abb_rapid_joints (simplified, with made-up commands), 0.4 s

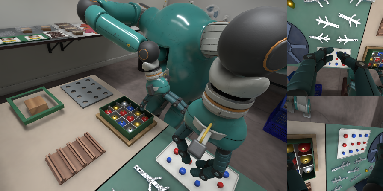R joints 121 14 -88 103 91 -50 6, 266 230 105, -14 40 -90, -28 86 43, 126, tips 0 -102 126, 12 100 130, -12 102 129. L joints 122 111 -97 112 -75 87 -53, 403 441 208, 0 0 -100, 21 -98 0, 7, tips 0 13 146, 12 -12 147, -12 -12 146. Torso joints 416. Base. Camera 601 502 478, -52 -63 -58, -81 58 10
T_ROB_R: MoveAbsJ [120.6,14.1,-87.8,102.6,90.6,-49.8,6.1], v10, fine, tool0;
T_ROB_R: g_MoveTo 126.1;
T_ROB_R: Set_thumb [0.0,-102.2,125.5];
T_ROB_R: Set_index [11.5,100.3,129.9];
T_ROB_R: Set_middle [-11.5,101.5,129.1];
T_ROB_L: MoveAbsJ [122.0,110.7,-97.1,112.3,-75.0,86.7,-52.5], v10, fine, tool0;
T_ROB_L: g_MoveTo 7.4;
T_ROB_L: Set_thumb [0.0,12.8,145.5];
T_ROB_L: Set_index [11.5,-11.6,147.0];
T_ROB_L: Set_middle [-11.5,-11.7,146.2];
Set_torso [415.7];
Set_base [0.0,0.0,0.0];

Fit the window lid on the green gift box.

T_ROB_R: MoveAbsJ [119.4,22.1,-89.0,109.9,90.1,-48.8,5.0], v150, fine, tool0;
T_ROB_R: Set_thumb [0.0,-102.5,125.9];
T_ROB_R: Set_index [11.5,102.1,128.3];
T_ROB_R: Set_middle [-11.5,102.1,128.6];
T_ROB_L: g_MoveTo 7.1;
T_ROB_L: Set_thumb [0.0,13.0,145.5];
T_ROB_L: Set_index [11.5,-11.5,147.0];
T_ROB_L: Set_middle [-11.5,-12.0,146.2];
Set_base [-0.2,-0.2,0.0];
